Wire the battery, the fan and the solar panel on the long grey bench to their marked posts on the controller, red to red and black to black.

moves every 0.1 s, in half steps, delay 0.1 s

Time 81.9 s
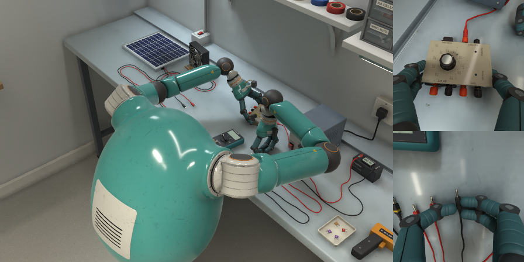C540 R559782563492600494577510563005t500489630i512511630m488510630e595730499 L559778616557574464446500416103t500560646i512440647m488440647e457749613

R498504500t500508494i500493496m500493496
R498502500t500517487i500486491m500487491
R500494500t500523482i500481488m500483488
R501482502
R504466507505496495500
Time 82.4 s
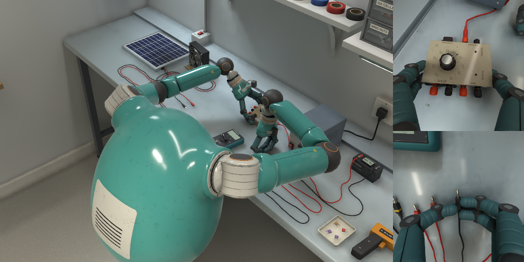C540 R559782563492599493577510563002t500490629i512510630m488508629e595729499 L559778616557574464446500416103t500560646i512440647m488440647e457749613

R510456517511492490500t500522482i500480487m500483488
R526456537516488486500m500482488
R540462555519484482500
R552478571522482479500
R560494581524480479500
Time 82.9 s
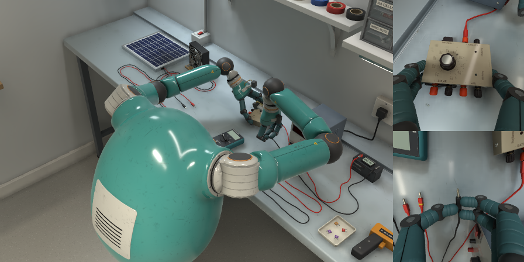C540 R566771573504600507570492571001t500491629i512511630m488508630e595722501 L559778616557574464446500416103t500560646i512440647m488440647e457749613

R561502584524480479500
R556504578522482479500
R536522553519486482500
R515538529516488486500
R503538511511492490500
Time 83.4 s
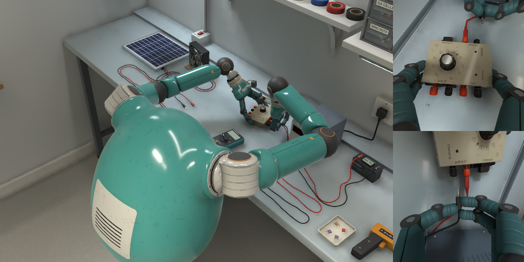C540 R579774592519594527555467577001t500491629i512511630m488508630e593720506 L559778616557574464446500416103t500560646i512440647m488440647e457749613

R497526505
R498514501
hold
hold
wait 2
R497500497500502500500
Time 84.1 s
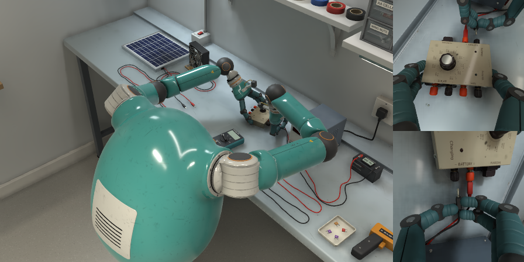C540 R579778593521593531552463577001t500491629i512511630m488508630e593724505 L559778616557574464446500416103t500560646i512440647m488440647e457749613

R495500495500504500500
R497500497500504500500
hold
hold
R500500500
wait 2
R497504503
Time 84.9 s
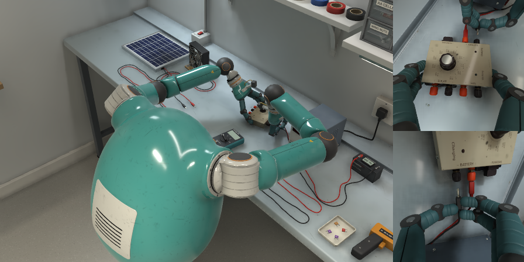C540 R578778592521593530554463576001t500491629i512511630m488508630e593724505 L559778616557574464446500416103t500560646i512440647m488440647e457749613

R492506506
R490504508
R492502508
R495502505
R495502503
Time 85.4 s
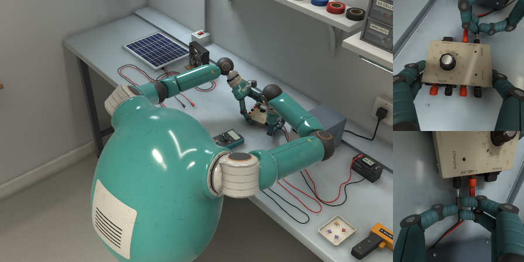C540 R577779594521593530554463576001t500491629i512511630m488508630e592724506 L559778616557574464446500416103t500560646i512440647m488440647e457749613

R495502503
R495504503
R492502506
R487500509
R487498509
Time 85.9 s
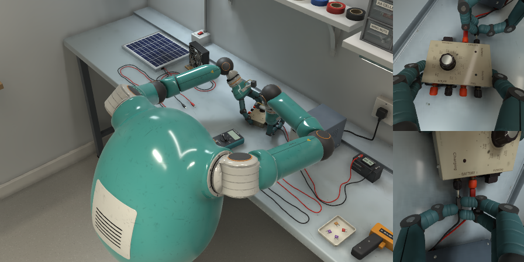C540 R576780594522593530554463576001t500491629i512511630m488508630e591725507 L559778616556574464446500416103t500560646i512440647m488440647e457749613

hold
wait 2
R490500506 L506502493
R488500507 L510502492
R487500509 L513502489
R485500511502498500500 L518502488
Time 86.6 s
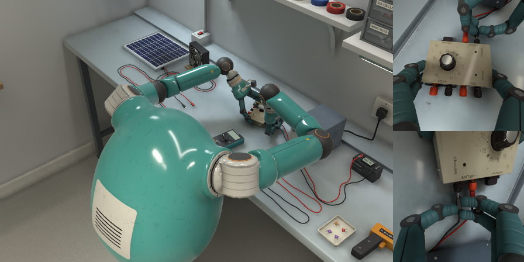C540 R575780595522593530554463576001t500491629i512511630m488508630e590724508 L559778616556574464446500416103t500560646i512440647m488440646e457749613

R483500510 L520502485
R481500512 L521502483
hold
hold
R490498506 L511502488
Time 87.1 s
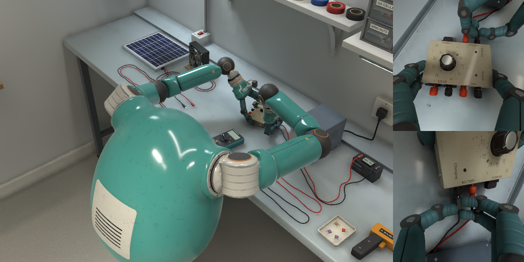C540 R574780596522593530554462575001t500491629i512511630m488508630e590725509 L559778616556575464446500416103t500560646i512440647m488440646e458748613

R496498501 L504502493
R500500498 L501502496
R503500497 L498502500
R503500497
hold
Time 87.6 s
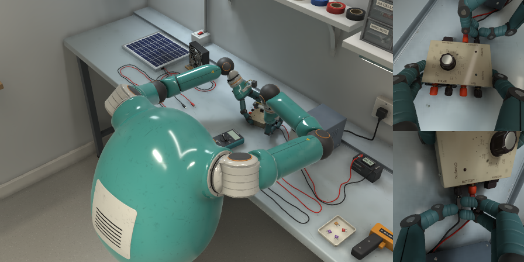C540 R575780595521593531553462576001t500491629i512511630m488508630e591724508 L559778616557574464446500416103t500560646i512440647m488440647e457749613

L498502501
hold
Ri500479487 Lt500465499i500530500m500530500
R502500499t500516487i500484491m500487491 Lt500488501i500510501m500510501
R500500500t500504496i500495497m500498497 Lt500501500i500499500m500499500
Rt500495500i500503500m500506500 Lt500502500i500498500m500498500
Rt500494500i500504500m500507500 Lt500503500i500497500m500497500
Rt500494501i500504500m500507501 Lt500503500i500496500m500496500
Ri500503500m500503501 L500502502t500510500i500491500m500489500
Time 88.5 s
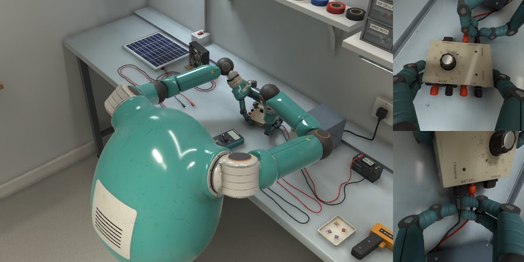C540 R575779595521593531553462576008t500487629i512512630m488511630e591724508 L559778616557574464446500416109t500564645i512438647m488438646e457749613

Rt500499500i500501500 Lt500508500i500494500m500488500
R500500500 Lt500504500i500496500m500490499
R499490498 Lm500495499
R495480495 Lm500498500
R494468490e505492497 L500486500m500501500
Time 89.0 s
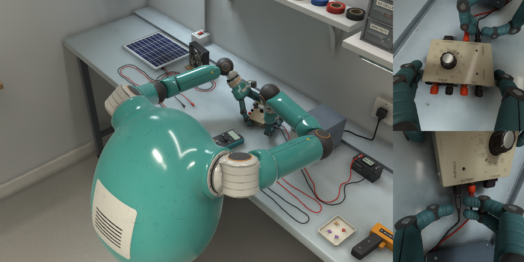C540 R575779595521593531553462576013t500484629i512515630m488515631e591724508 L559779616556574464446500416126t500572646i512430646m488425646e457749613

R493460488 L500474500m500505501
R494464490 L498460501m500506501
R495472495 L493452504
R497486497 L490458506m500502500
L490470506
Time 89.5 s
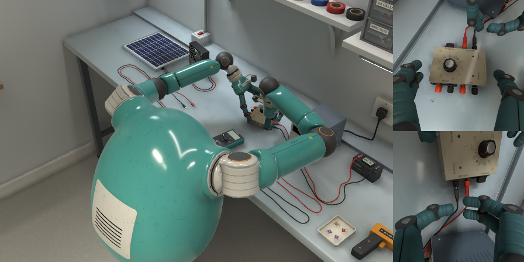C540 R573770593522593531553462576013t500484629i512515630m488515631e592720507 L558770616557574464446500416125t500571645i512430646m488429647e457745615

L495484503
L500494502
hold
R500500500
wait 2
L500502500
L498504500
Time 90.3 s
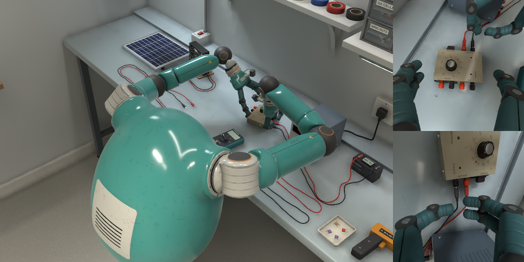C540 R573769592522593531553462576013t500484629i512515630m488515631e592720507 L557766617557574464446500416124t500571646i512430646m488430647e456743616

hold
L500500500
hold
hold
R500500502500500502500t500492500i500508500m500508500 L498500501t500492500i500509500m500508500
R501498502501500504500t500484502i500517500m500517500 L493500502501502502500t500488500i500512500m500512500
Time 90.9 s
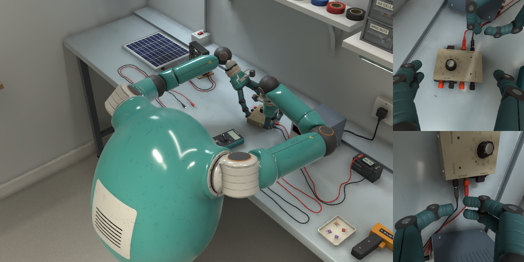C540 R573769592522593531553462576013t500484629i512515630m488515631e592720507 L557767617557574464446500416124t500571646i512430646m488430647e456744616

R501496504502500507500t500481506i500524510m500524510 L487500503503504503500t500489500i500512500m500511500
R502496507501498511500t500479514i500527516m500527516 L484498506503504503500t500492500i500511500m500511500
R502496509500496515500t500474514i500528514m500528514 L477498509505504505500t500495500i500512500m500511500e493496502
R502494509502496515500t500472510i500523507m500523507 L470496511506506508500t500496500i500512500m500511500
R502494509502498515500t500469504i500526502m500526502 L464496513508508510500t500495499i500512496m500511497
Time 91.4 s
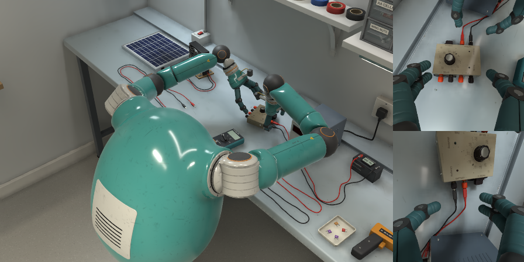C540 R573768594513594532555466576073t500457642i512547645m488547645e593720506 L553766619553577464444501417093t500557646i512447647m488447647e454743616

R501496511502498517500m500520500 L459496514508510510500t500493499i500512491m500511492
R501496511502496517500t500487499i500512499 L455496515510512511500t500491500i500513485m500513487
R501494511502496517500m500504499 L450496518510512511500t500491498i500511488m500512487
R501492511502498517500 L448494520509512513500t500490494i500510492m500511491
R501492511504498516500i500501500 L446494519511512513500t500491491i500510497m500510496
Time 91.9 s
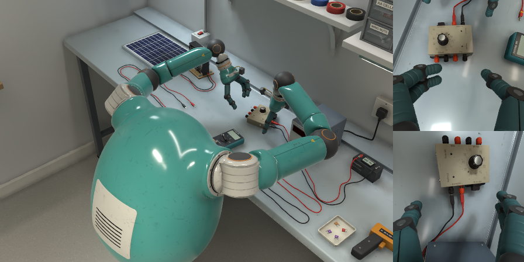C540 R573767597498594534558474577126t500426646i512573647m488574647e593722505 L541765623543584466436502423063t500547645i512468633m488466635e449738619

R504494509504496516500 L448494518511512513500t500490487i500510499m500509498
R504494509502496517500 L448496518511512513500t500489489i500510500m500511499
R501496511502498517500 L448494520511512513500t500491493i500505500m500505500
R501496511502498517500 L448494520509512513500t500493497i500504500m500505500
R501496511502496515500 L448496518509512513500t500494500m500503500
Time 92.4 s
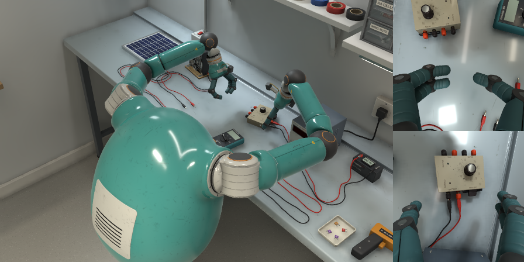C540 R573765600482592536559481578126t500425645i512574647m488574647e593723505 L526764628528592472428501431033t500530630i512481631m488480630e442732621

R501494511502496515500 L448498518511512513500t500495500i500502500
R501494511502498517500 L448500520511512513500t500493500
R502496509502498517500 L448504518511512513500t500494500e470472505
R500498508502496515500 L448510518511512513500t500495500e470472505
R500498508502496515500 L450514518513512514500t500499499i500502499m500502499
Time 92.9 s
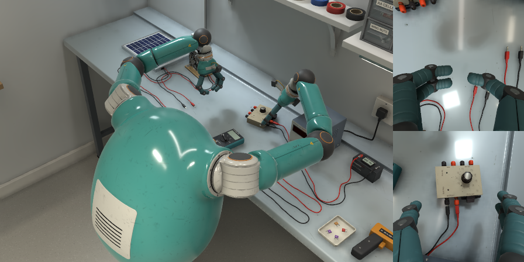C540 R573763602467587537559489580126t500425645i512574647m488574647e591725507 L511764633514597478420498440022t500521630i512483631m488483630e435726622

R501498511502498517500 L452520517513514514500t500496497i500505498m500504498
R501498511502498517500 L455524515511514515500t500499499i500501499m500501499
R500500508502498515500 L461528515509512513500t500499501i500499501m500499501
R499502506502498515500 L466528512510510511500e482490498
R496506509501498513500 L471526509510508511500i500498501m500498501e484482500
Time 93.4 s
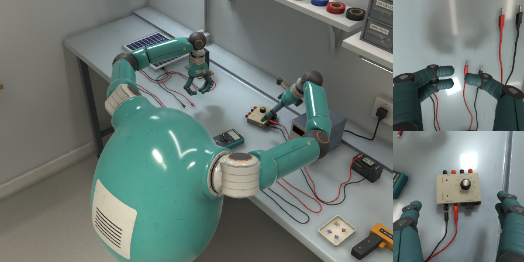C540 R573763605453580537558496581126t500425645i512574647m488574647e589726510 L498769638500599488414494450016t500518628i512485630m488485629e428724622

R495510513500498508500 L478524507508506508500e488486499
R493516513 L484524506505506505500
R493512511 L488514505503504505500
R494514507 L491512502501502502500
R497508503 L496506501502502500500
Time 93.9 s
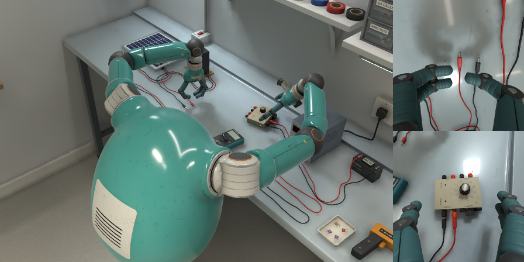C540 R571765608447576536557500582126t500425645i512574647m488574647e585727514 L492776640492600494412491454018t500518630i512483631m488483630e425721622

L498502501
hold
hold
R495508503 L501510496500496502500
R488518505500498500500 L502518492500490502500
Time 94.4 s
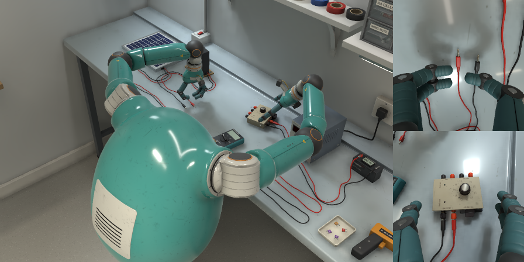C540 R571766608447577537557500582126t500425645i512574647m488574647e584727514 L491777640492600495411491455018t500518630i512483631m488483630e425721622

R486528507 L502526492500490500500
R486530507 L500526494502492500500
R491532504 L499524496
R496528501 L500520500
R498524500
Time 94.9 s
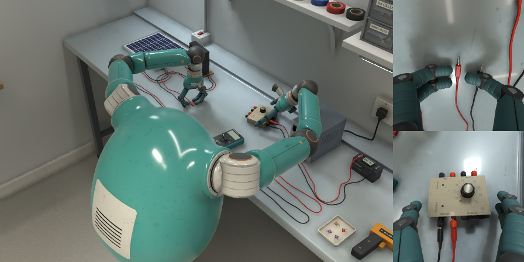C540 R567774610447577536556500583126t500425645i512574647m488574647e582730516 L492783639491599495415490449018t500518630i512483631m488483630e425724621

R500520502 L500508500
R500512502
R500504502
hold
Li500499501m500499501
Rt500505500i500496500m500495500 Lt500496501i500503501m500503501
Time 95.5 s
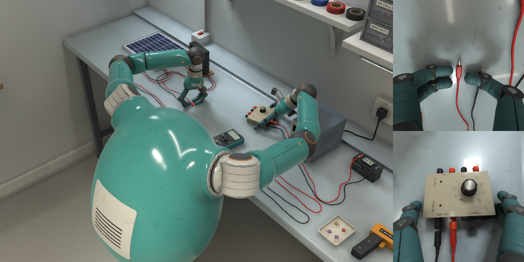C540 R567777610447576536556500583126t500425645i512574647m488574646e581732516 L492783639491599496415490449017t500518629i512484630m488483630e425725621

R502504500t500512500i500488500m500487500 L498504500t500495501i500504501m500504501
R502506500t500512500i500488500 L498502500i500504501m500505501
Rt500510500i500489500m500485501 Lt500496500i500505500m500505500
Rt500501500i500489499m500484501 Lt500496500i500505500m500505500
Rt500495500i500501500m500488502 Li500505500m500505500
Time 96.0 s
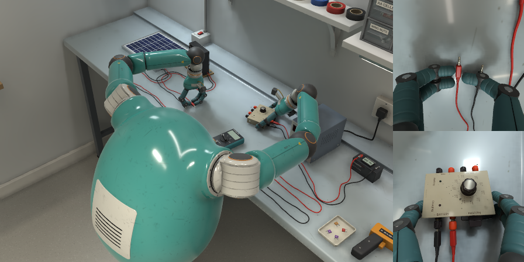C540 R567777610447576537556499583111t500437646i512562647m488568645e581732516 L492783639491599495415490449008t500513630i512488631m488488631e425725621

Rt500513503i500488502m500486504 Lt500501500i500501500m500505500
Rt500535502i500476502m500475504 Lt500500499m500501500
Rt500548498i500463499m500460501 L500502500t500491494i500508496m500507496
Ri500460499 L500494500t500482488i500515491m500513491
R497508497t500545495i500456497m500459499 L504482499500500498500t500477482i500519487m500519487
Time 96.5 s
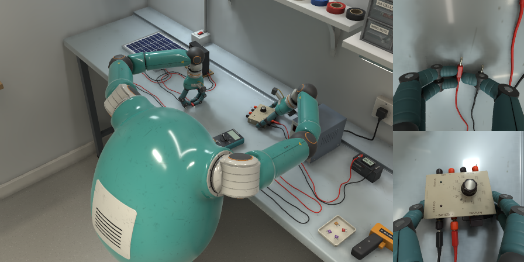C540 R568777610447576537556498583104t500440647i512561647m488562646e581732516 L492783639491600496415490449004t500512629i512491631m488492631e425725621

L513466497503496495500i500520486m500518487
Rt500544495 L527456492506490491500t500478482m500518487
L551454486511484488500i500521486
L575460480514480485500t500478482
L593476474515478483500m500519487
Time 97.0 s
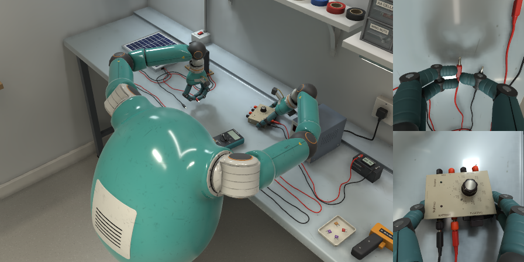C540 R568777610448577537556498583103t500441647i512561647m488562646e581732516 L498775637497600500418498443001t500510629i512490631m488493630e427722622

L602492472515478483500
L607500469517478484500
L606502471517478482500
L602502472515478481500
L591506474515480483500
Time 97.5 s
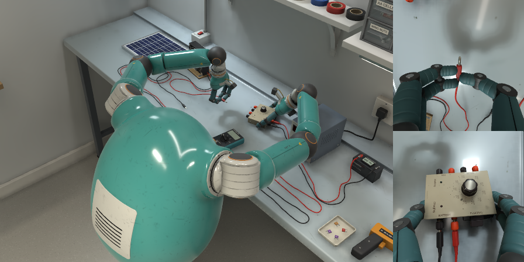C540 R568777610448577538556498583103t500441647i512561647m488562646e581732515 L526772630511598516433519428001t500510629i512490631m488493631e446727622

L566522477512482486500
L539536483509486490500e528534487
L519536488506492493500
L510526494
L505512497
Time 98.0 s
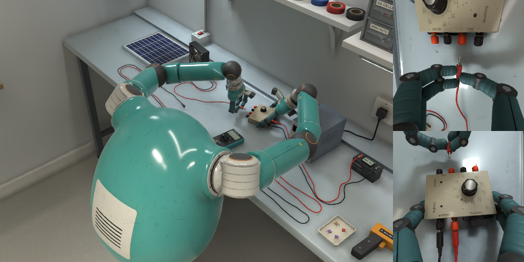C540 R568777610448576538556498583103t500441647i512561647m488562646e582733515 L542778625518594528447533422001t500510629i512490631m488493631e458734619

hold
hold
hold
hold
L504502499500496500500
L510504494500492500500
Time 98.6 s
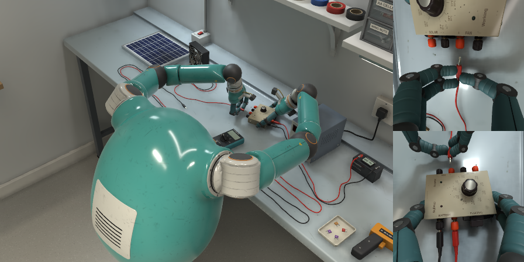C540 R568777610448577537556498583103t500441647i512561647m488562646e581732515 L542779624519594528447534422001t500510629i512490631m488493631e458734619

L512504493
L510502494500498500500
L507502498
L504502499
L505502497
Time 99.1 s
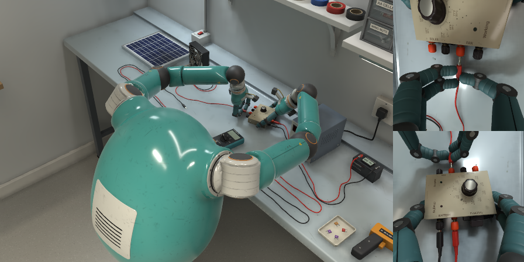C540 R568777610448577537556498583103t500441647i512561647m488561646e581732515 L545780623518594529450534420001t500510629i512490631m488493631e461735618

L505502497
L510502494
L513500491
L513498491
Ri500455497m500460499
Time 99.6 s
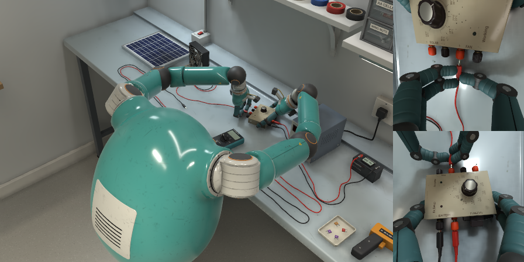C540 R568777610448577537556498583103t500441646i512561647m488561646e582732515 L546780622518594529450534420001t500510629i512490631m488493631e462735617

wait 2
R489508501 L509500496
R487508503 L512500493
R482508506 L515500491
R480508507 L515500489
R477508509 L518500488
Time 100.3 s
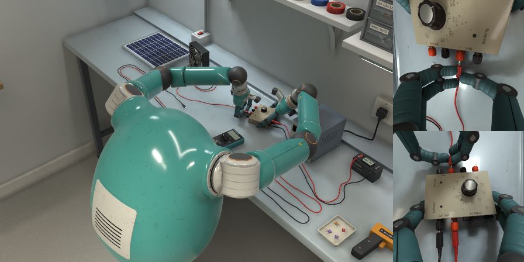C540 R568777610448577537556498583103t500441646i512561647m488561646e582732515 L546780622517594529450534420001t500510629i512491631m488493631e463735617

R475508510t500545495i500459497 L519498488
R472508512
R475508510
R480508505 L508498494
R487508501 L501500496
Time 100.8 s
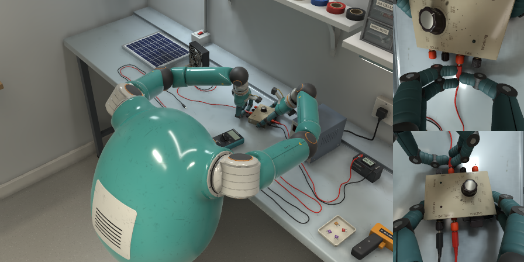C540 R568777610449577537557498582103t500441646i512560647m488561646e581732516 L547780622517594530451534420001t500510629i512491631m488493631e464735617

R492508498 L498500501
R495508497 L495500503500500500500
R497508497 L493500504
hold
hold
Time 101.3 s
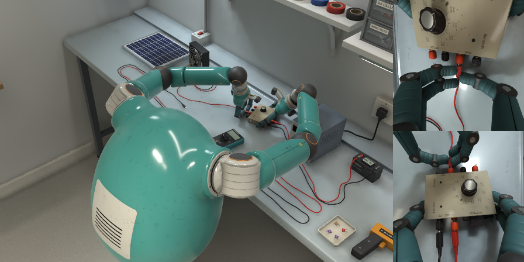C540 R568777610448577538557498582103t500440646i512560647m488561646e582733515 L547780622518594529450534420001t500510629i512491631m488493631e463735617

Lt500477481i500522485m500519485
L497502503
Lt500483487i500516490m500513490
L500502502t500495495i500505496m500502496
Lt500504500i500496499m500493499
Lt500506500i500495499m500492499
Lt500506501i500495500m500492501
Li500497500m500496501
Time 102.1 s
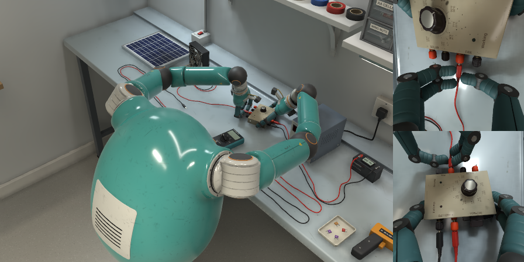C540 R568777610448577538557498582103t500440646i512560647m488561646e582733515 L546780622518594529450534420007t500513629i512488630m488489630e463735617

Lt500501500i500499500m500499500
L500498500
L497490497t500499500m500501500
L493478494
L483466496498504501500
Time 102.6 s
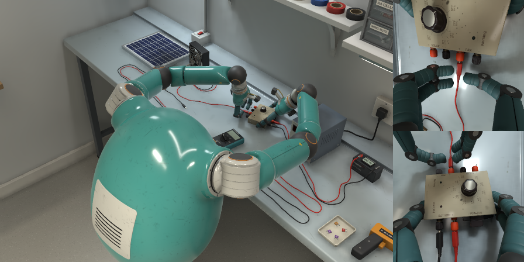C540 R568777610448577538556498583103t500440646i512560647m488561646e582733515 L546779622518594529450534420013t500516629i512485631m488485630e463734617

L465458499495510505500
L438460509492516508500
L412468521491520512500e425478520
L395484531488522514500e405482515
L388498535486524513500
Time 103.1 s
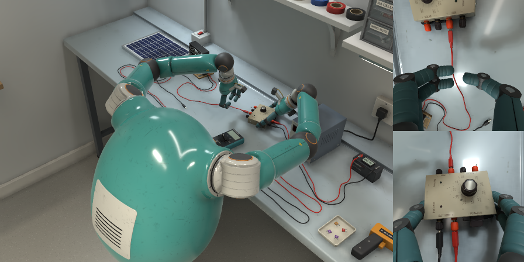C540 R568777610448576538556498583103t500440646i512560647m488561646e582733515 L530769624515597521438526426013t500515629i512485631m488486631e452729622

L387504537488524514500
L389508538488522514500
L389508538488522514500
L389512538489524512500
L401520533489522512500
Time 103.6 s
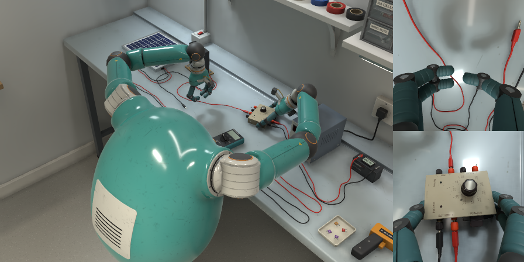C540 R568777610448577538556498583103t500440646i512560647m488561646e581732515 L499770633506600508421510439013t500515629i512485631m488486631e424721622

L417528526489518510500
L444526517494512509500
L466518510497508505500
L486508507
hold
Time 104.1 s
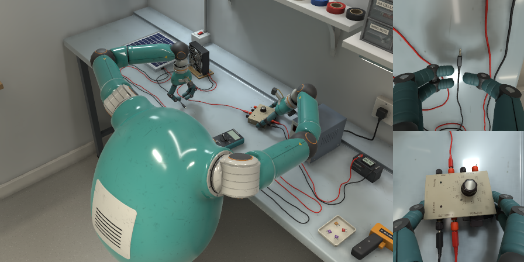C540 R568777610448577538556498583103t500440646i512560647m488561646e581732515 L481776638500600500413500450013t500515629i512485631m488486631e410716618

L500500500
hold
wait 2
L505510495t500503500i500498500m500497500
L506522491500500502500
L506528491
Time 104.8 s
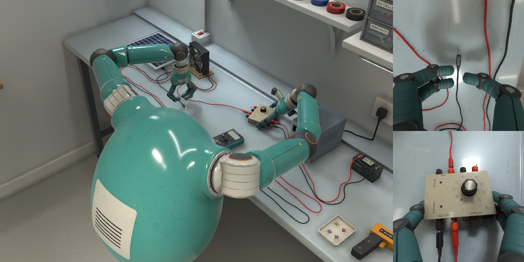C540 R568777610448577537556498583103t500440646i512560647m488561646e581732515 L481777638500600500414500450013t500516629i512485631m488486631e410716618

L504528493
L501524496
L500520500
hold
L502504500
